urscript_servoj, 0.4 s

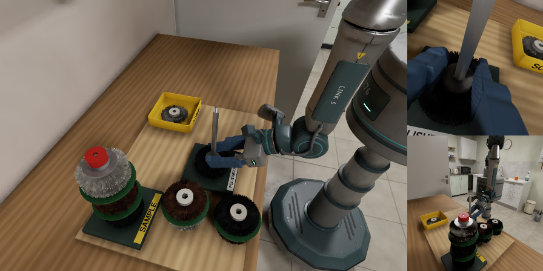R joints -33 68 110 -138 61 -2, 618 211 934, 87 -13 -47, -14 -99 2, 33. Torso joints 387. Camera 604 626 1443, 7 -67 -74, -99 -11 1
servoj([-0.5805, 1.1927, 1.9231, -2.4026, 1.0650, -0.0381])
rq_move(161)
set_torso([0.387])

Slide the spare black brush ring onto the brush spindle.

servoj([-0.5801, 1.1921, 1.9229, -2.4025, 1.0611, -0.0402])
rq_move(132)
